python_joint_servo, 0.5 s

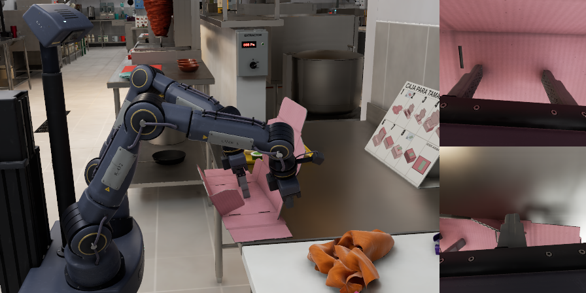R joints -20 32 -31 71 24 69 -15, 583 -182 855, 22 41 -88, 7 -91 -41, 0. L joints -27 31 4 89 -29 63 43, 495 39 817, 22 0 -98, 1 -100 0, 90. Torso joints 277. Base. Camera 293 -1348 1366, 9 95 -28, 99 -10 -2
right.servo_j([-0.354, 0.564, -0.549, 1.243, 0.414, 1.209, -0.267])
right.gripper.move(0.000)
left.servo_j([-0.479, 0.535, 0.066, 1.548, -0.506, 1.095, 0.750])
left.gripper.move(0.090)
torso.move(0.277)
base.move(0.000, 0.000, 0.000)

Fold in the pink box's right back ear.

right.servo_j([-0.343, 0.419, -0.431, 1.543, 0.651, 1.034, -0.334])
left.servo_j([-0.472, 0.541, 0.064, 1.558, -0.503, 1.084, 0.750])
